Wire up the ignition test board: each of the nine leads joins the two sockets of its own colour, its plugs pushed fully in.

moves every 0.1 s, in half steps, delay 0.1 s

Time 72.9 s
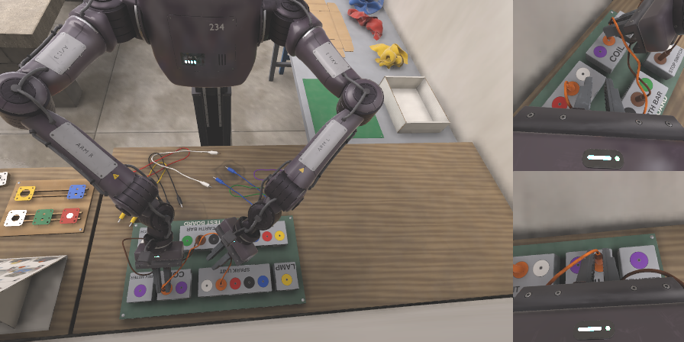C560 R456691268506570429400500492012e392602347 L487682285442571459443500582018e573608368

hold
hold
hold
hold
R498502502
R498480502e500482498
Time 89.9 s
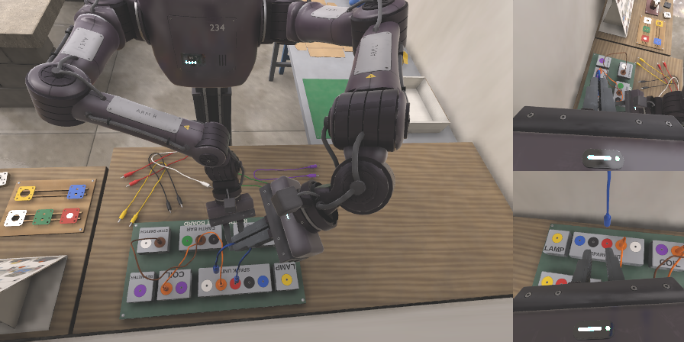C560 R503667292521571432404500471021e418590343 L502602278431570482474500597002e563563371

hold
hold
hold
hold
hold
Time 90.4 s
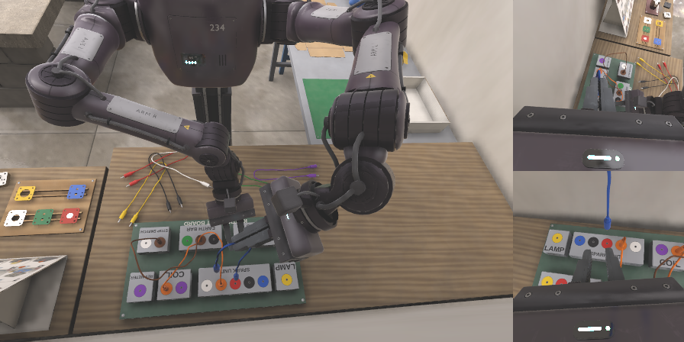C560 R503667292521571432404500471021e418590343 L502602278431570482474500597002e563563371

hold
hold
hold
hold
hold
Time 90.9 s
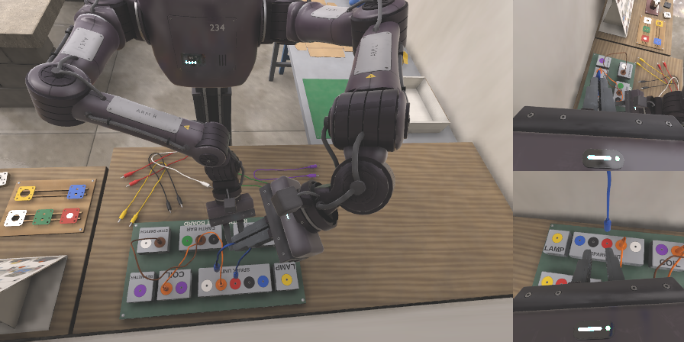C560 R503667292521571432404500471021e418590343 L502602278431570482474500597002e563563371

hold
hold
hold
hold
R494508479496500498515
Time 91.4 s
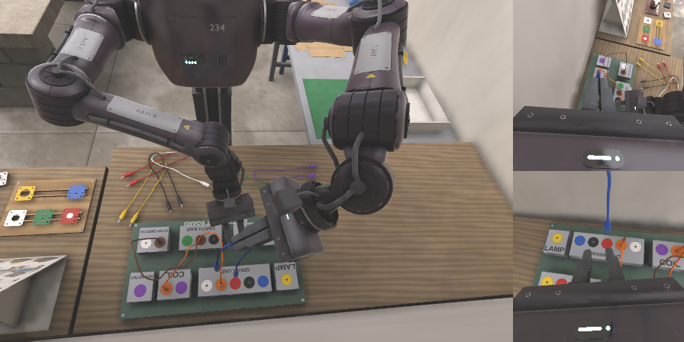C560 R503667292521571432404500471021e418590343 L502602278431570482474500597002e563563371

R491516453494500499500
R494518440492500497500
R498514440492498497500
R501506454494498499500
R503500472496500498500
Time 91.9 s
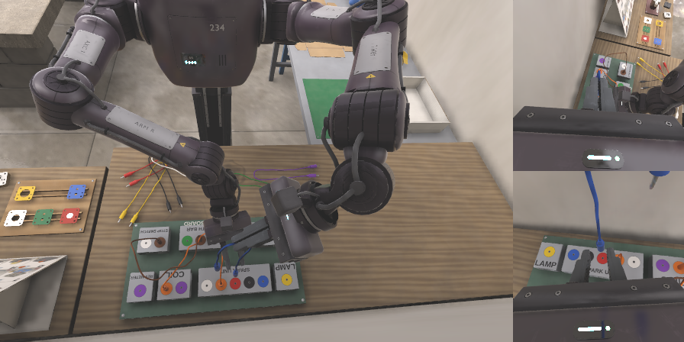C560 R503671279522567429404500471032e418593343 L502602278431571482474500597002e563563371

R503498490
hold
hold
hold
L496500502
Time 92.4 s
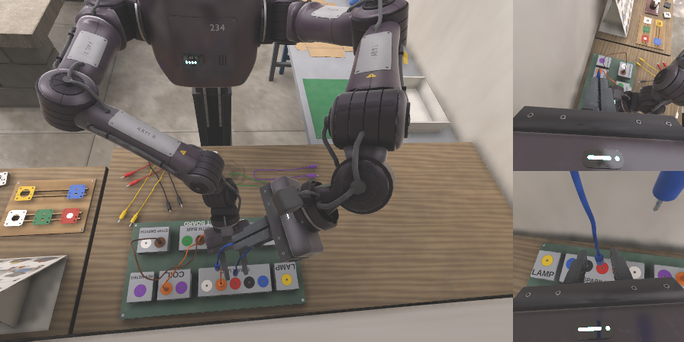C560 R504671275522565427404500471036e419594343 L502602278431570482474500597002e563563371

hold
R498500502500500500464
R496504504
R496506504
hold
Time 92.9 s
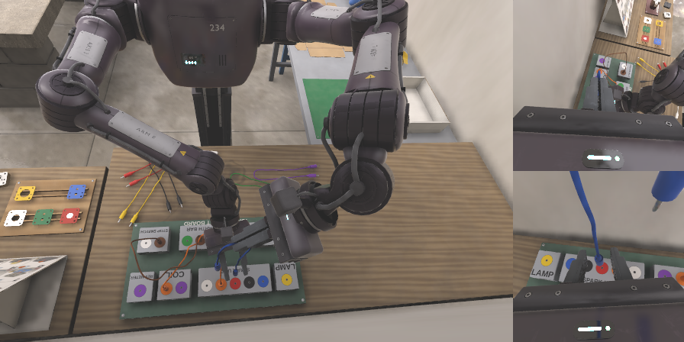C560 R503671275522565427404500471036e419594343 L502602278431570482474500597002e563563371

hold
hold
hold
hold
R524500500 L524504500
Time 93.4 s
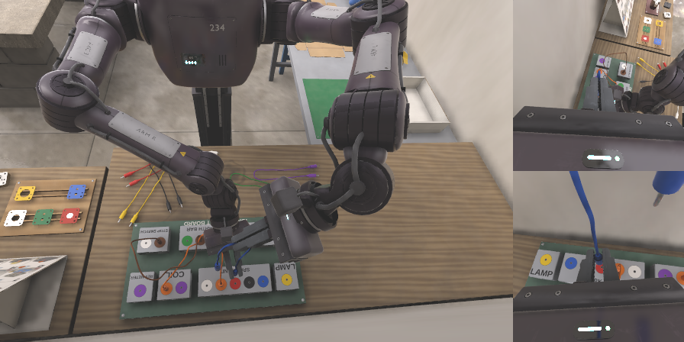C560 R503672275522565427404500471011e419594343 L502602278431570482474500597002e563563371

R554502495502500500500 L552510495
R573510491504500502500 L574520493
R579520488504500502500 L580532492
R566538493504500502500 L564544494
R542546496504500500500 L540550498
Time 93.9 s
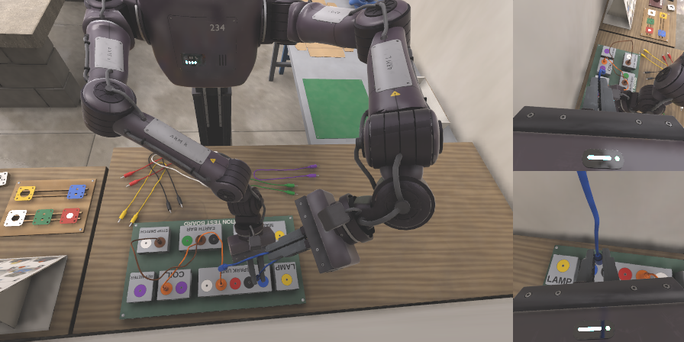C560 R520676273521568430404500471011e435599344 L518608275431570482474500597002e565565372

R516538498 L514538501
R500522502 L500524502
R494508503500500500500 L494508505
L497502506
hold
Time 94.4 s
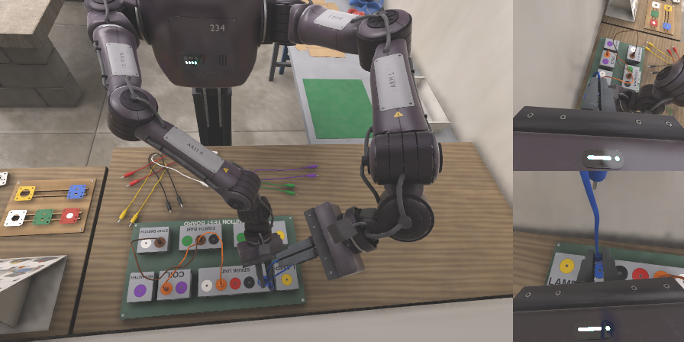C560 R524684272521569431404500471011e443606347 L522616275431571482474500597002e568569371

hold
hold
hold
L492498505
R494496505 L492498505
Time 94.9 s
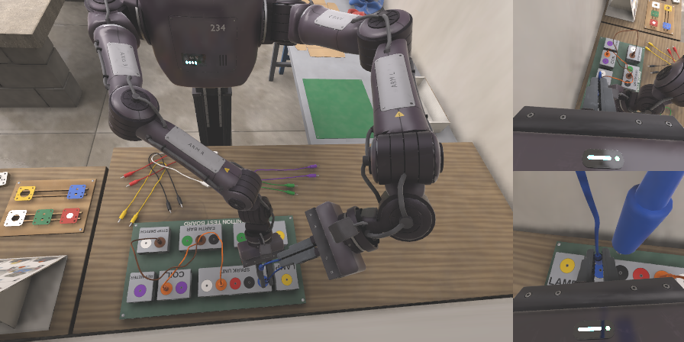C560 R524684272521569431404500471011e444606348 L522616275431570482474500597002e568569371

hold
L496498504
hold
hold
hold
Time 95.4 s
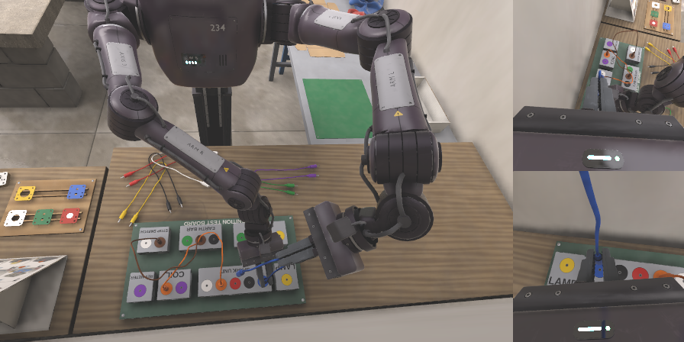C560 R524684272521569431404500471011e443606347 L522616275431570482474500597002e568569371

hold
hold
hold
hold
hold
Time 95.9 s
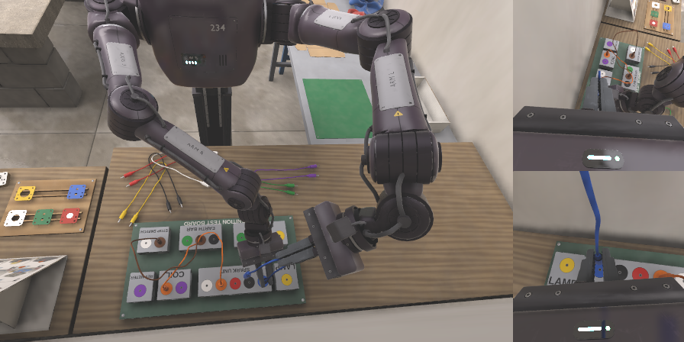C560 R524684272521569431404500471011e443606347 L522616275431570482474500597002e568569371

hold
R495512511 L496506504
R496526517 L497514506
R495526515 L497524508
R497520506 L497532508
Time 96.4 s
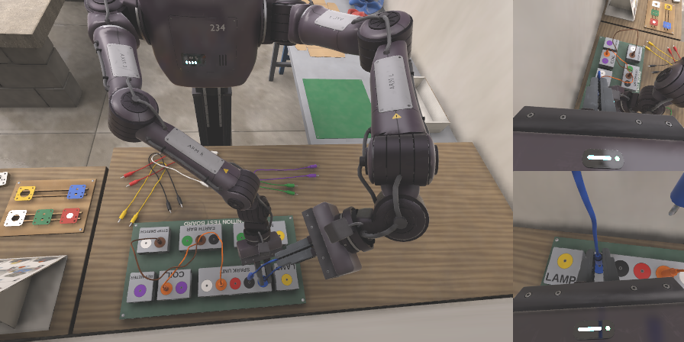C560 R523688274521569431404500471011e443607348 L522619275431571482474500597002e569570372

R498518502 L497536508
R500516500 L497534508
R498516500 L497526508
R496518504 L499518506
R496514504
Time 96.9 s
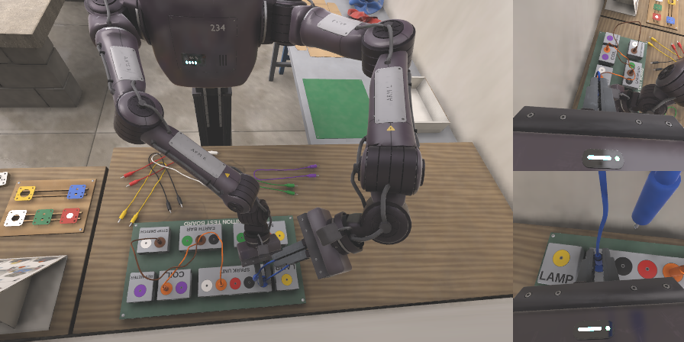C560 R524693274521569431404500471011e445611349 L522627276431570482474500597002e572574372

L496502502
hold
hold
hold
hold
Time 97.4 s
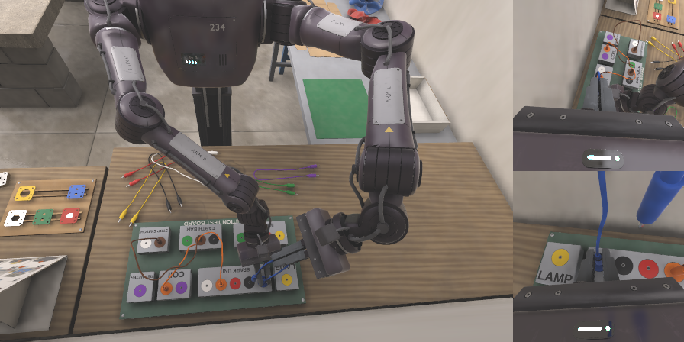C560 R524694274521568430404500471011e445612349 L521628277431570482474500597002e572574372

L500498502
hold
hold
hold
R496512504
R496520504
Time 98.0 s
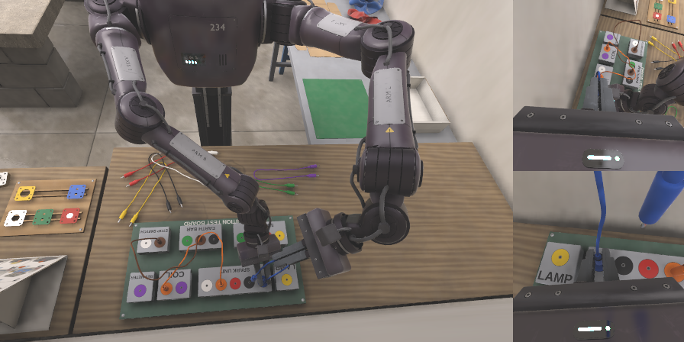C560 R524694274521568430404500471011e445612349 L522628276431570482474500597002e572574372

R496528502
R496534502
R496532504
R496530504
R496518504
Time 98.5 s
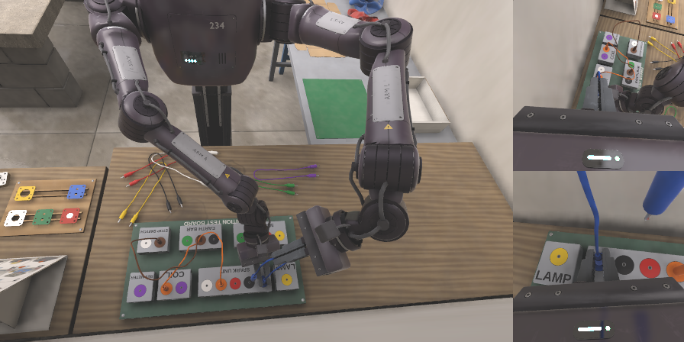C560 R524695274521567429404500471011e446614350 L521628277432570482474500597002e572574372

R496506504e502494500
R496502504
hold
hold
hold
